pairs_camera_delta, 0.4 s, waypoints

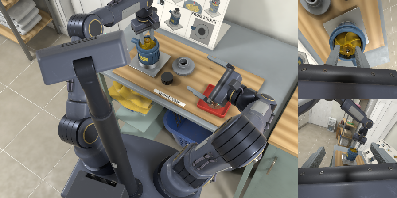R 170 -82 1103, -73 -49 48, 56 -83 0, 110. L -8 -263 1479, 8 55 83, -88 43 -20, 36. Camera 1244, -8 -55 -83

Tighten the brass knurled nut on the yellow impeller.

R: position x=+0 y=+0 z=+0 | L: position x=+0 y=+0 z=-1 rotation rx=-0.8 ry=-7.8 rz=-11.9
